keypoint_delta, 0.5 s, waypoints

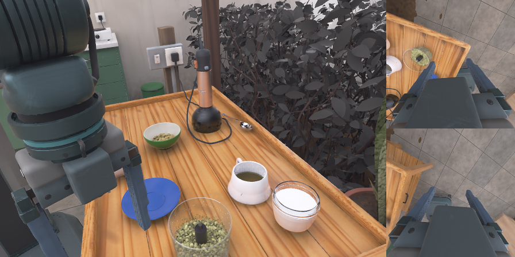R -366 244 -46, 0 100 0, -74 0 -68, 80. L -115 244 184, 0 100 0, -74 0 -68, 80. Camera 475, -4 49 87, 100 8 0

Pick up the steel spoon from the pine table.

L521500519538502527469499483
